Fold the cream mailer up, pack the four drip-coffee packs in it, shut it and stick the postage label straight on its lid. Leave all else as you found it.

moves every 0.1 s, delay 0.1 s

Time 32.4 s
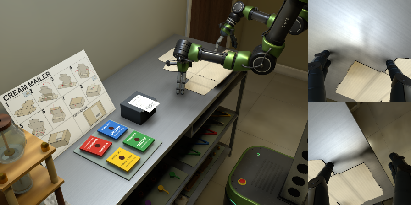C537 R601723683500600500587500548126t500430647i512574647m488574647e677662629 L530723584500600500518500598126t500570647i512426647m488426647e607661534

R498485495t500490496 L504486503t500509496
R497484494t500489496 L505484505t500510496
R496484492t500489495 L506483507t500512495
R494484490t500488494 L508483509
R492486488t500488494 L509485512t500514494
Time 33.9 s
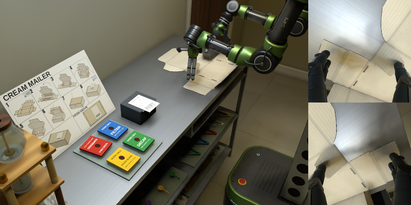C537 R586715662500600499587501549126t500418642i512574647m488574647e675662625 L545715605500600500519500598126t500584641i512426647m488426647e612662536

R495513491t500507504 L507514507t500491504
Rt500505503 Lt500493503
R500502499
hold
Rt500501500
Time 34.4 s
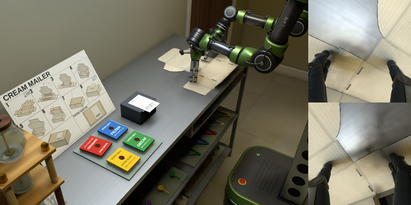C537 R584720658500600500587500549126t500427647i512574647m488574647e675662625 L548721608500600500519500598126t500573646i512426647m488426647e612662537

Lt500501500
Rt500500499
R504492505t500499499 L498492495
R510478513t500498499 L492478486t500501500
R520471522 L487471473t500501500
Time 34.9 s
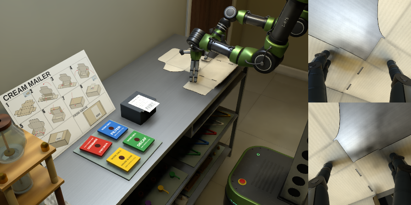C537 R584720659500600500587500549126t500427646i512574647m488574647e675662625 L548720608500600500519500598126t500573646i512426647m488426647e612662537

R530475527t500498499 L485474462t500501500
R539485530501499500500 L486485454500502501500t500501500
R543494530502496501500t500499500 L487495450500504502500t500501500
R544501530504492502500 L487502448500507504500t500500499
R544506529506488503500 L487505449501511507500
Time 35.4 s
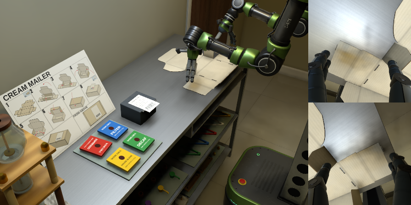C537 R597711670499600501586501550126t500425645i512574647m488574647e680663624 L542712592499600501520500598126t500575646i512426647m488426647e614662532

R543507529508485503500 L488507450501514509500
R543508528509484504500 L488508450501516510500
R542508527509483504500 L489508451501516510500
R542508527509483504500 L489508451501517510500
R539511526508484504500 L490511454501516509500
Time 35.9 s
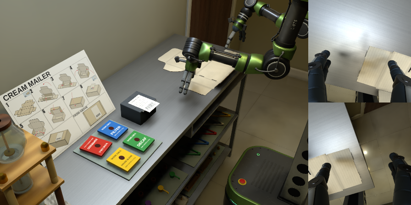C537 R616714683492599511573499568126t500425646i512574647m488574647e686663620 L535715570487599504540501592126t500575645i512426647m488426647e619663528

R535517523507486504500 L491517459501514508500
R526517516506489503500 L493517470501510506500
R515511509 L496511483
hold
hold
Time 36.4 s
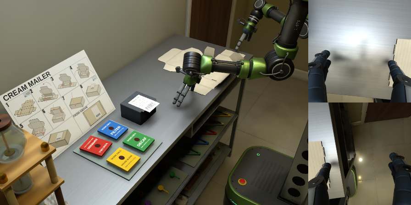C537 R629720692483597518559496580126t500425646i512574647m488574647e687663619 L531720554478597510556504583126t500575645i512426647m488426647e620663526

L501500500499500500500
hold
hold
R500505500 L501504500
R499509500 L502508500
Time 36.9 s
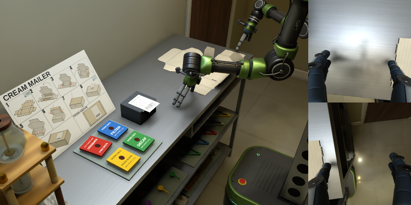C537 R630721693483597518559495581126t500425646i512574647m488574647e687663619 L531721554477597509557505582126t500575645i512426647m488426647e620663526

R497508498 L504508502
R496504496 L505504504
R496501494 L506502506
R497501493 L505501506
R498498495 L504498504
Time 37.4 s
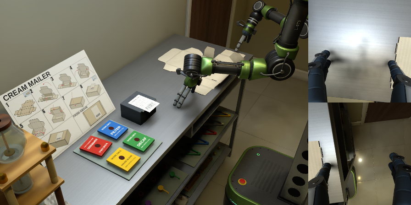C537 R628723692483597518559495581126t500425646i512574647m488574647e687663619 L532723555478597510556505582126t500575645i512426647m488426647e621663526

R499496497 L502496502t500502500
R499493498 L502493501t500504499
R500490497t500496498 L502490501t500505499
R499485495 L504486503t500506498
R498482494t500494497 L505482504
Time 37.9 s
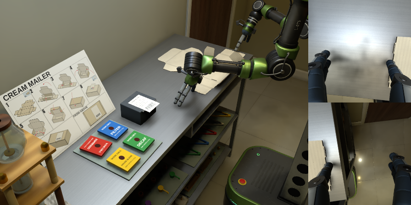C537 R627721691484597518559495581126t500429647i512574647m488574647e687663619 L533721556477597509556505582126t500571647i512426647m488426647e622663526

R496481491t500492497 L507480507t500508497
R494481489t500490496 L508480509t500509496
R492482487t500489495 L509482512t500511495
R492484486t500487494 L510484513t500513494
R491487485t500485493 L511487514t500514493
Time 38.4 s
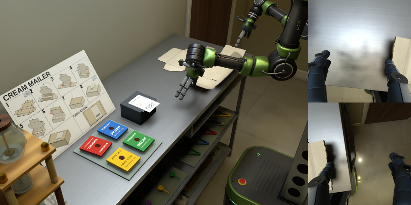C537 R626713689484597519559494581125t500432648i512574647m488574647e688663617 L535713558477597509556506582125t500569649i512426647m488426647e623663526

R491490485t500484493 L511490513t500515492
R494493489t500487494 L507493509t500511493
L504495504
Rt500496498 Lt500504498
Rt500499500 Lt500501499
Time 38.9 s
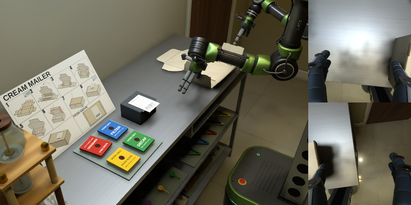C537 R623708684483597518559495581126t500418642i512574647m488574647e689663616 L538709563477597509556505582126t500581642i512426647m488426647e625663526

Rt500501500 Lt500500501
R501500500t500508502i500496500m500496500 L500500499t500498501
R504499504t500517503i500488500m500488500 L496499493t500498501
R508498510t500516502m500488500 L491498486t500498501
R512495516t500513500i500490499m500489499 L487494479t500499501
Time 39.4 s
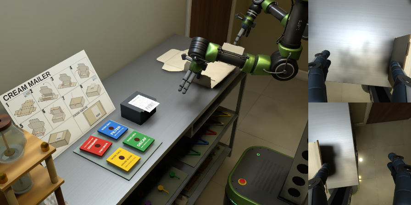C537 R623708684483597518559495581124t500428645i512569647m488569647e689663616 L538709562477597509557505582126t500578644i512426647m488426647e625663526

R511490516t500511499i500490499m500489499 L487491478500499501500t500499501
R500479502501500499500t500511500i500489500m500489500 L501489483496494501500t500498501
R486470484503500499500t500512500i500489500m500487500 L518489490493489502500t500498501
R474472467t500513500i500488500m500487500 L531489496490485502500
R469482456503500501500t500512500i500489500m500488500 L534488498489484503500
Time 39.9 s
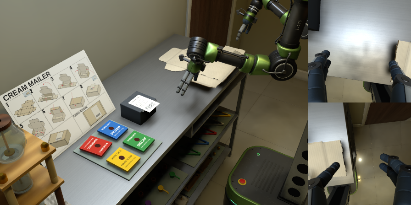C537 R624702687484597520559493581087t500447645i512552647m488551646e688663618 L536705555476597505552509585126t500576645i512426647m488426647e625663526

R467493450503500503500t500505500i500489500m500495500 L534489498489484503500
R467500449503500504500t500505500i500495500m500495500 L534490498490485503500
R467503449502500504500t500501500i500500499m500499500 L534493497492486504500
R467504449502500505500t500507500i500497500m500494500 L534495497494487505500
R467504449502500505500t500502500i500498500m500498500 L535499496497489507500
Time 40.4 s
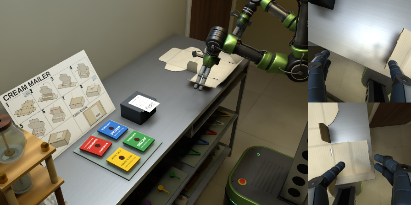C537 R609698666482595524559491580064t500458645i512540647m488540646e694663612 L551701554473595483529525592126t500576645i512426647m488426647e641662521

R468505448502500505500t500507499i500494500m500495500 L535503495500491508500
R468504448501500505500t500499500i500499500m500501500 L535507494502493509500
R467505448501499505500t500499500m500501500 L534509493503494510500
R467507449502499505500 L534511493504495511500
R468511452502499505500 L534512494504496511500
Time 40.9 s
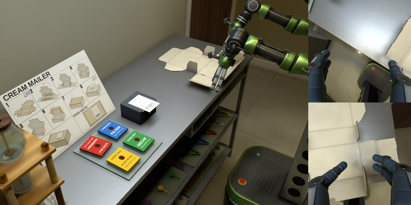C537 R594700644476593527560492580058t500462645i512537646m488537646e698663614 L566703551465591478512528595126t500576645i512426647m488426647e660655509

R476525462 L532514495505498512500
R484540475 L528516498506499512500
R493547488500500501500 L522520503508503513500
R498544496 L514524508509506513500
R500535499500500501500 L506527513510510513500
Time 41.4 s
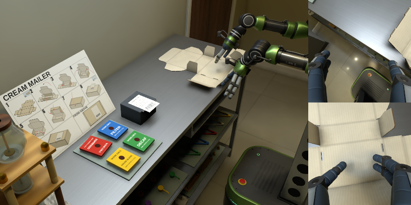C537 R584713629472591529560493580059t500461645i512538646m488538646e696663616 L578709550449585484505522597126t500576645i512426647m488426647e672643489

R501527500 L500526515509511512500
R501516501 L498517511506507509500
R501508501 L498508505
Rt500498501 L499502502501501501500
hold
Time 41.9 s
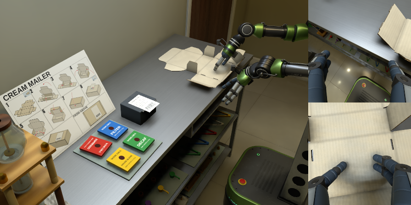C537 R584722628470591529560494580058t500462645i512538646m488538646e696663616 L579718555436577499514513598126t500576645i512426647m488426647e671641484

Rm500500501
Rt500497501
hold
hold
Rt500496501m500500501 L499500501
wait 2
L499501501
Rt500496501
Rt500495501m500501501
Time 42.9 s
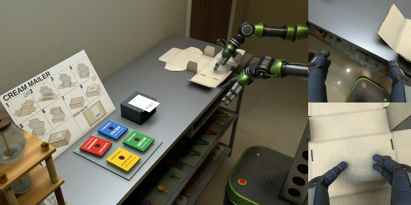C537 R584722628470591529560494580058t500462645i512538646m488538646e696663616 L579718555436577500514512598126t500576645i512426647m488426647e672641485

hold
L500502502500500501500
L501504506501499503500
Rt500495501 L502507510501499505500
Rt500495501 L503507514502499506500
L504508515502499507500
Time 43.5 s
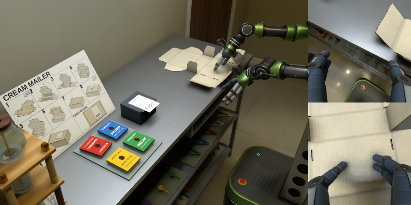C537 R584722628470591529560494580059t500462645i512538646m488537646e696663616 L579720557433574499513512598126t500576645i512426647m488426647e666641480

Rt500494501m500502501 L501505516503500506500
L491500514
L483493512
Rt500493501 L479489513
L481487516500499498500
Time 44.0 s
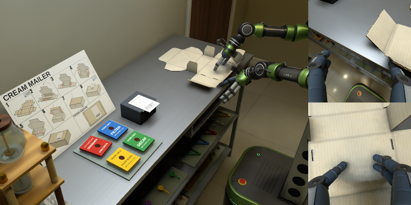C537 R584722628470591529560494580058t500462646i512538646m488538647e696663616 L577720563428570501512510599126t500576645i512426647m488426647e654644476

Rt500493501m500502501 L483485520499499493500
L486485524498501487500
Rt500493500m500503501 L488486529497504481500
L492488532496506477500
Rt500492500 L497491534496508474500
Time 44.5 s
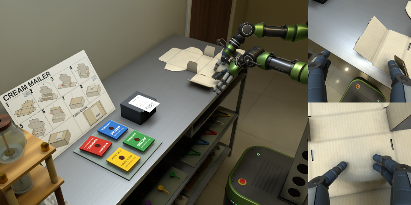C537 R584722628470591529560494580059t500462646i512538646m488537647e696663616 L571714573441581500515511598126t500575646i512426647m488426647e656651489

L502495532496508474500
Rm500504501 L507499529496508474500
L511503524495507475500
Rt500493501 L513507519495507476500t500501499
L515510514494506477500
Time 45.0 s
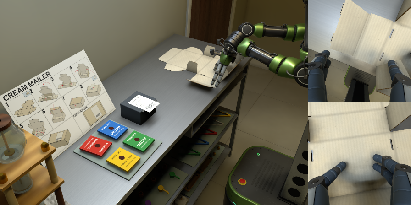C537 R584722628470591529560494580059t500461645i512538646m488537647e696663616 L574714586476597499531509595126t500574646i512426647m488426647e645660507

L516513509493506478500
Rm500505501 L514512505493505482500t500502499
L508507502496503489500
L503503500498501495500
hold
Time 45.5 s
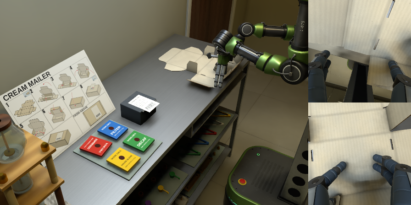C537 R584722628470591529560494580059t500461645i512538646m488537647e696663616 L580718589501600492540507591126t500575645i512426647m488426647e635663517

hold
Rm500505500
hold
Rm500506500 L496497499t500492501i500507500m500507500
Rt500492501 L486488497500501500500t500487501i500512500m500512500
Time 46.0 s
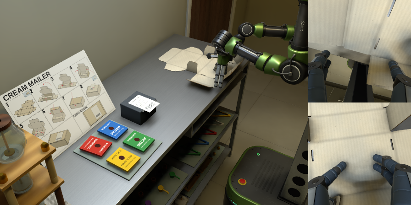C537 R584722628470591529560494580059t500461645i512538646m488538646e696663616 L580718588502600491540507592126t500576645i512426647m488426647e634663518

L477479492499503502500t500487500
Rm500505501 L474474484497506504500t500489500i500510499m500509499
L474473480496508506500t500489499i500510499m500510499
L472473485497509505500t500488500i500511500m500510500
R501505500m500504501 L468475496499510504500t500488500i500512500m500511500
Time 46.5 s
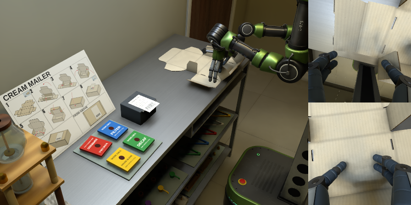C537 R584722628470591529560495580060t500461646i512538646m488539646e696663616 L571708583496599489546511588096t500557645i512444647m488444647e632663521

R501499500 L464478510501509501500t500488500i500512500m500512500
R502493502 L463483522501507497500t500488500i500512500m500511500
R504490507501499499500t500494500m500503500 L467490536499503491500t500495500i500505500m500510500
R506490511501498500500t500508499i500496500m500495500 L472496546496501486500t500495500i500505500m500505500
R509496513t500521496i500488498m500486498 L476500551494499483500t500499500i500501500m500501500
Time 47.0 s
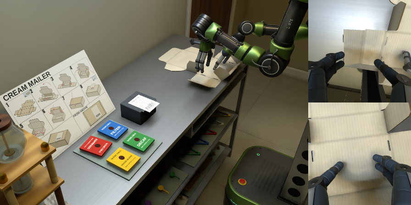C537 R584720630471591529559493580069t500454646i512538646m488543647e696663616 L555701591500599489555509583066t500542645i512458647m488459647e618663532

R509502512500498500500t500532492i500480496m500477496 L477501552494499482500t500491499i500507499m500504499
R506508507t500499500i500504500m500500499 L477501553494499482500t500499500i500501500m500501500
R503511503t500488502m500507501 L477504551494499483500t500492499i500506499m500507499
R501511500 L479510546495499485500t500502500i500499500m500501500
R500509500i500506501 L484518536496499488500t500502500
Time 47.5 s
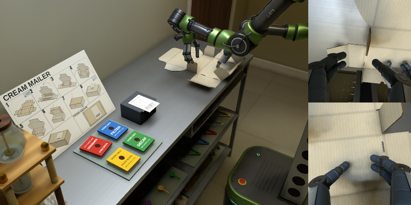C537 R587722634470591528557493582052t500466645i512534646m488535646e698663615 L545702614527594479556503583055t500535645i512463646m488463646e590652554

Rt500495501m500503501 L492527521498499493500i500498501
Rt500494501m500504501 L497533510m500498500
Rt500493501 L500536502500500499500
Rt500492501m500505501 L500531500
L500520499
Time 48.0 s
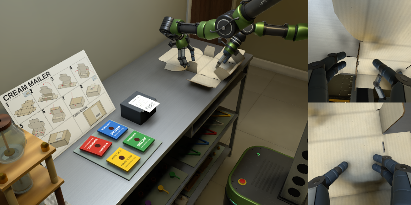C537 R586722634470591528557494582054t500465645i512538647m488535646e698663615 L542714622536590476555500583060t500539645i512462647m488462646e576637567

Rt500491502m500506502
Rt500490502
Rt500489502m500507502
Rt500489501
Rt500489501m500508501
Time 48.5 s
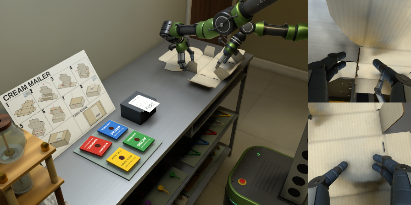C537 R586722634469591528558494582057t500463646i512538647m488536646e698663615 L542718622535591477555500583060t500539645i512462647m488462646e574635569

Rt500489501
Rt500489501m500508501
Rm500508501
Rt500489500
Rt500489500
Rt500489500m500507501 L500500499
hold
Rt500492500 Lt500498500i500503499m500502500
Lt500495500i500505499m500505500
Li500505500
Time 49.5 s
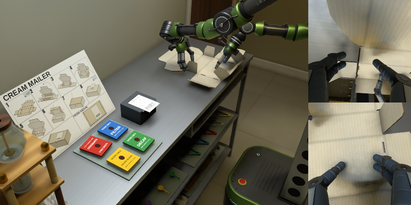C537 R586722634469591528558494581063t500458645i512538647m488538647e698663615 L542718622535591477555500583059t500538645i512462647m488462646e574635569

Rt500494501 Lt500495500i500505500m500505500
Rt500495501 Lt500495500i500504500m500505500
Lt500495500i500505500m500505500
Rt500496501 Lt500496500i500505500m500505500
Lt500495500m500504500
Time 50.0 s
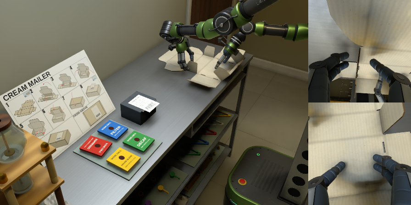C537 R586722634469591528558494582062t500459646i512538647m488539647e698663615 L542718622535591477555500583045t500531645i512469646m488469646e574635569

Lt500496500i500505500m500504500
Rt500496500 Lt500496500i500504500m500504500
Rt500497500 Lt500496500i500504500m500504500
Lt500496500i500504500m500504500
Rm500505501 Lt500496500i500504500m500504500
